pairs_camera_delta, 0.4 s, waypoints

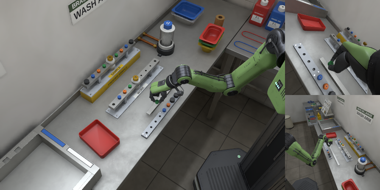R 73 27 1370, -1 62 78, -99 -14 9, 5, tips 15 33 124, 16 61 125, 7 44 67, -10 41 58. Base. Camera 1183, 1 -62 -79

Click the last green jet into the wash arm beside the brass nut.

position x=-34 y=-80 z=+35 rotation rx=+0.1 ry=+11.0 rz=+13.9 grip=-5 thumb thumb_x=+2 thumb_y=+15 thumb_z=-5 index index_x=+3 index_y=-13 index_z=-5 middle middle_x=+0 middle_y=+0 middle_z=-4 ring ring_x=+0 ring_y=+1 ring_z=-2 | base forward=+0 left=+0 turn_left=+0.0
